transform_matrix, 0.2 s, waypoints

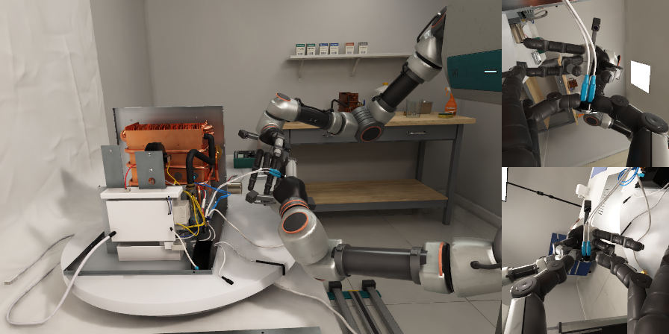R 556 -23 269, -13 96 -26, 41 -19 -89, 26, tips 0 -23 145, 23 100 131, 0 21 147, -23 100 131. L 534 15 248, 25 -94 23, -29 15 94, 10, tips 0 16 128, 23 -79 145, 0 -12 130, -23 -78 145. Base. Camera 475 794 475, 16 -95 -26, -99 -16 -3
right matrix: 0.901 0.413 -0.131 0.556 0.224 -0.186 0.957 -0.023 0.371 -0.891 -0.260 0.269; gripper: 0.026; thumb: 0.000 -0.023 0.145; index: 0.023 0.100 0.131; middle: 0.000 0.021 0.147; ring: -0.023 0.100 0.131
left matrix: 0.924 -0.291 0.247 0.534 0.300 0.151 -0.942 0.015 0.237 0.945 0.227 0.248; gripper: 0.010; thumb: 0.000 0.016 0.128; index: 0.023 -0.079 0.145; middle: 0.000 -0.012 0.130; ring: -0.023 -0.078 0.145
base: 0.000 0.000 0.000

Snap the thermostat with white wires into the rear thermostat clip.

right matrix: 0.915 0.394 -0.084 0.553 0.177 -0.207 0.962 -0.008 0.362 -0.895 -0.259 0.264; gripper: 0.027; index: 0.023 0.103 0.129; ring: -0.023 0.104 0.128
left matrix: 0.924 -0.291 0.248 0.533 0.300 0.149 -0.942 0.016 0.237 0.945 0.225 0.249; gripper: 0.000; thumb: 0.000 0.011 0.126; middle: 0.000 -0.002 0.125
